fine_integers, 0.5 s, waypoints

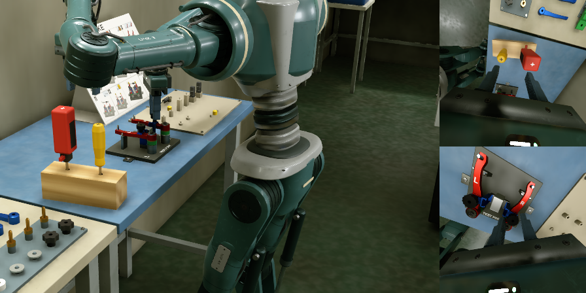R 381 -38 89, 0 0 -100, 75 -66 0, 31. L 312 330 274, 0 0 -100, 99 17 0, 56. Base. Camera -663 1384 734, 46 -80 -39, -86 -52 4
38055,-3791,8863,28588,12983,21,3119,31206,32962,27396,-20267,-23953,-37,5581,0,0,0

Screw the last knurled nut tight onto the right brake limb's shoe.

38070,-3783,8866,28624,12902,25,2019,31227,32952,27401,-20159,-24053,-32,5581,-3,-6,3
